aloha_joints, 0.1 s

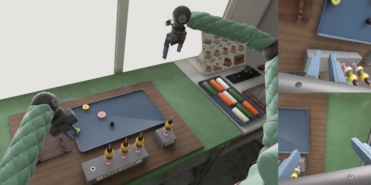R joints 131 50 -112 95 -65 98 -138, 762 -336 1198, 0 0 -100, 0 -100 0, 110. L joints 114 56 -107 101 127 -87 31, 730 289 1027, -24 -32 -91, -15 -92 37, 18. Torso joints 544. Base. Camera 208 533 1809, 48 -56 -67, -68 -72 12
[1.982, 0.975, -1.873, 1.759, 2.211, -1.522, 0.542, 0.16, 2.281, 0.881, -1.954, 1.661, -1.126, 1.711, -2.415, 1.00, 0.544, 0.000, 0.000, 0.000]

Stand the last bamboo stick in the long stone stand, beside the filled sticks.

[1.964, 0.971, -1.865, 1.724, 2.190, -1.498, 0.348, 0.16, 2.282, 0.880, -1.953, 1.660, -1.125, 1.713, -2.415, 1.00, 0.543, 0.000, 0.000, 0.000]
